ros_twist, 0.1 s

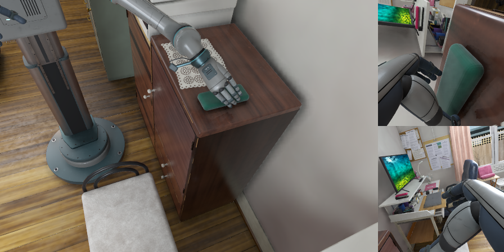R 457 -24 1273, 49 68 -54, 87 -46 21, 93, tips 15 -10 122, 21 103 119, 4 105 123, -13 105 119, -28 101 98. L 700 487 1054, 11 64 -76, -99 16 -2, 80, tips 15 0 122, 21 -95 122, 4 -95 123, -12 -95 120, -28 -95 102. Camera 1111 51 1645, -47 36 -80, 50 86 9

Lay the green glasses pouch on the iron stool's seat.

right_twist: {linear: {x: 0.000, y: 0.000, z: 0.000}, angular: {x: 0.00, y: 0.00, z: 0.00}}
right_gripper: {position: 0.093}
right_thumb: {thumb_x: 0.000, thumb_y: 0.000, thumb_z: 0.000}
right_index: {index_x: 0.000, index_y: 0.000, index_z: 0.000}
right_middle: {middle_x: 0.000, middle_y: 0.000, middle_z: 0.000}
right_ring: {ring_x: 0.000, ring_y: 0.000, ring_z: 0.000}
right_little: {little_x: 0.000, little_y: 0.000, little_z: 0.000}
left_twist: {linear: {x: 0.000, y: 0.000, z: -0.022}, angular: {x: 0.00, y: 0.00, z: 0.00}}
left_gripper: {position: 0.080}
left_thumb: {thumb_x: 0.000, thumb_y: 0.000, thumb_z: 0.000}
left_index: {index_x: 0.000, index_y: 0.000, index_z: 0.000}
left_middle: {middle_x: 0.000, middle_y: 0.000, middle_z: 0.000}
left_ring: {ring_x: 0.000, ring_y: 0.000, ring_z: 0.000}
left_little: {little_x: 0.000, little_y: 0.000, little_z: 0.000}
